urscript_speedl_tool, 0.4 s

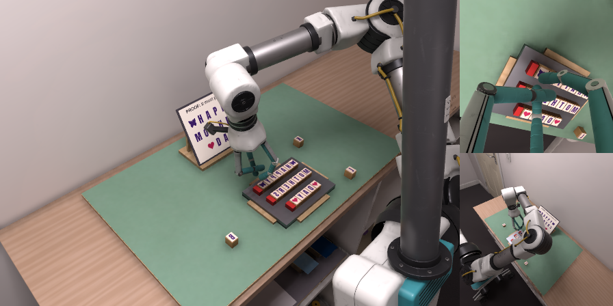R 64 690 696, 19 96 19, 70 -26 66, 16, tips 0 23 183, 9 5 200, -8 6 200. Base. Camera 780, 0 66 75, 100 0 0

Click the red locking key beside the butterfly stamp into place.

speedl(in_tool([-0.041, -0.043, -0.167, -0.16, 0.34, -0.03]), a=5)
rq_move(175)
set_thumb([0.000, -0.077, 0.008])
set_index([0.049, 0.029, 0.000])
set_middle([-0.049, 0.028, 0.000])
set_base([0.000, 0.000, 0.000])
